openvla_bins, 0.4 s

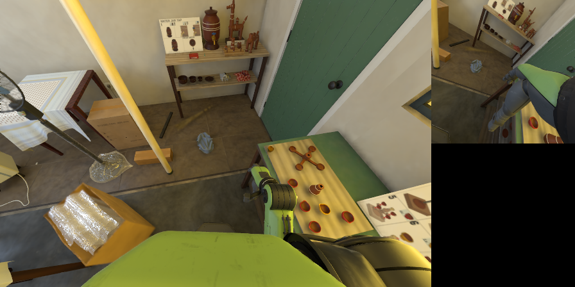R 159 168 614, -1 56 83, 3 -83 56, 96, tips 15 -12 123, 23 106 124, 6 106 125, -10 40 66. Base. Camera 1584, 0 -56 -83

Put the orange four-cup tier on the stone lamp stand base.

128 128 128 128 128 128 255 128 128 128 128 128 128 128 128 128 128 128 128 218 128 128
